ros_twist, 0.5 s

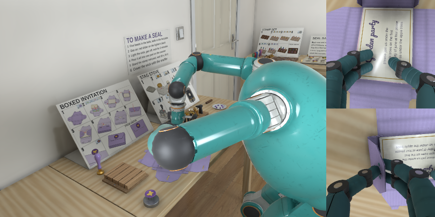R 412 27 54, 0 1 -100, -10 99 1, 0, tips 0 -9 144, 12 5 146, -12 5 145. L 406 142 26, 18 -54 -82, -98 -16 -11, 23, tips 0 21 145, 12 -20 146, -12 -20 147. Base. Camera 65 953 607, 38 -85 -37, -92 -38 -7

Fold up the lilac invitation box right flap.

right_twist: {linear: {x: -0.005, y: 0.044, z: 0.008}, angular: {x: -0.16, y: -0.02, z: 0.01}}
right_gripper: {position: 0.000}
right_thumb: {thumb_x: 0.000, thumb_y: 0.000, thumb_z: 0.000}
right_index: {index_x: 0.000, index_y: -0.003, index_z: -0.001}
right_middle: {middle_x: 0.000, middle_y: -0.003, middle_z: -0.001}
left_twist: {linear: {x: 0.000, y: 0.000, z: 0.000}, angular: {x: 0.00, y: 0.00, z: 0.00}}
left_gripper: {position: 0.025}
left_thumb: {thumb_x: 0.000, thumb_y: 0.000, thumb_z: 0.000}
left_index: {index_x: 0.000, index_y: 0.000, index_z: 0.000}
left_middle: {middle_x: 0.000, middle_y: 0.000, middle_z: 0.000}
cmd_vel: {linear: {x: 0.000, y: 0.000}, angular: {z: 0.000}}
